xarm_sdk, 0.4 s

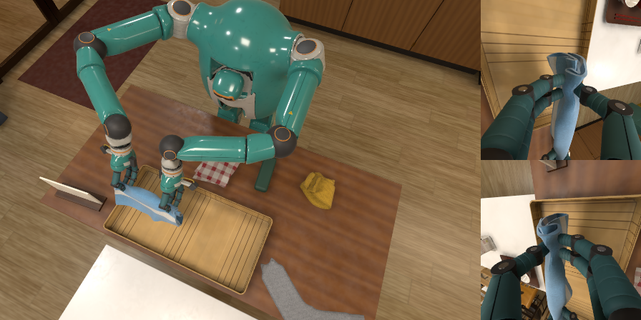R 601 -169 981, 40 1 -92, -92 -1 -40, 8, tips 0 -22 145, 12 3 146, -12 3 146. L 600 7 982, 42 2 -91, 91 2 42, 8, tips 0 23 144, 12 0 146, -12 -2 145. Base. Camera 766 326 1878, -40 -18 -90, -41 91 0
right.set_servo_cartesian([600.6, -169.2, 980.7, -156.7, 0.2, -89.2])
right.set_gripper_position(55)
right.move_thumb(0.0, -22.2, 144.8)
right.move_index(11.5, 3.3, 145.7)
right.move_middle(-11.5, 2.8, 146.2)
left.set_servo_cartesian([600.4, 7.3, 981.9, 155.0, -0.7, 91.5])
left.set_gripper_position(51)
left.move_thumb(0.0, 23.5, 144.1)
left.move_index(11.5, -0.5, 145.6)
left.move_middle(-11.5, -1.9, 145.3)
base.move(0.0, 0.0, 0.0)

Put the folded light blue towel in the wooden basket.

right.set_servo_cartesian([701.7, -172.1, 969.5, -148.5, 0.1, -89.7])
right.set_gripper_position(0)
right.move_thumb(0.0, 6.4, 131.3)
right.move_index(11.5, -16.7, 134.5)
right.move_middle(-11.5, -19.1, 133.7)
left.set_servo_cartesian([696.7, 4.6, 972.2, 147.5, -0.7, 90.8])
left.set_gripper_position(0)
left.move_thumb(0.0, -2.8, 132.3)
left.move_index(11.5, 19.9, 133.4)
left.move_middle(-11.5, 16.6, 134.2)
